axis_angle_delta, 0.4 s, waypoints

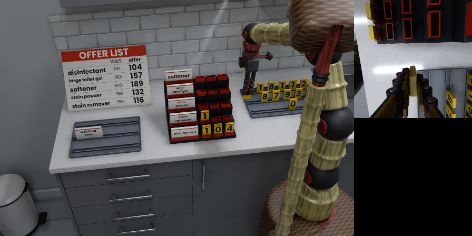R 551 -53 186, 1 -1 -100, 93 -36 1, 11. Base. Camera -540 814 1142, 70 -33 -63, -45 -89 -3

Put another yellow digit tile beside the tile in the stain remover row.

position: 0.1 12.3 0.4; rotation: 0.84 0.13 0.53 0.8; gripper: 0.0
base: 0.0 0.0 0.0
